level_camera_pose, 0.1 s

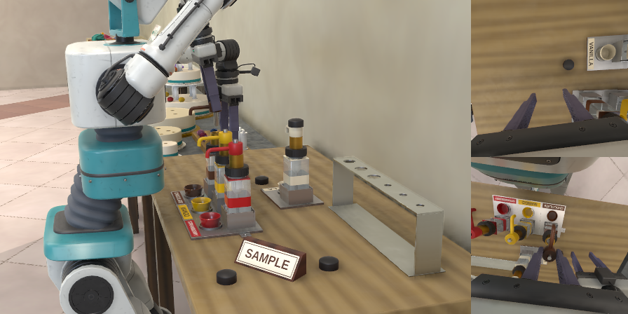R -63 291 1661, 17 98 4, -22 0 98, 32. L -30 421 1822, 0 100 0, 35 0 -94, 69. Base. Camera 1364, -1 25 97, 100 3 0
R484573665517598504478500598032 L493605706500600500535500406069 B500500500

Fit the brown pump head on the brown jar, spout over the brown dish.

R484575665517598504478500597022
